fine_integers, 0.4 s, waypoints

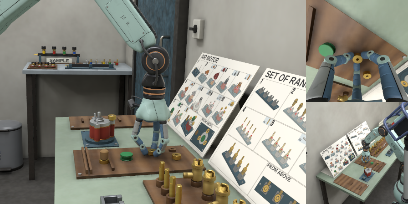R 487 -134 16, 0 0 -100, 100 -1 0, 21, tips 0 -17 146, 17 10 147, -16 9 146. Base. Camera 225 -1052 364, 27 94 -22, 96 -26 4
48674,-13438,1630,22295,22098,-57,2057,0,-1709,14640,1712,955,14655,-1598,864,14614,0,0,0

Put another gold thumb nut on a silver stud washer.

48003,-12431,6419,21189,23155,-52,540,0,-729,14212,362,155,13955,-193,169,13916,-60,72,-4
